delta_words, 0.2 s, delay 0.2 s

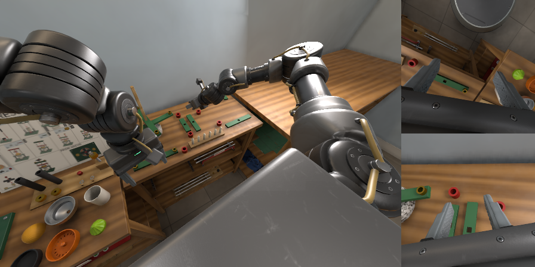R -51 472 617, -52 67 52, 71 0 71, 52. L -151 363 170, 5 100 -5, -73 0 -69, 91. Camera 591, 0 76 65, 100 0 0

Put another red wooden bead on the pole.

R left 87 down 50 away 22 ccw 12 L left 42 down 76 away 61 tipnear 7 ccw 33 tipright 12 close 39
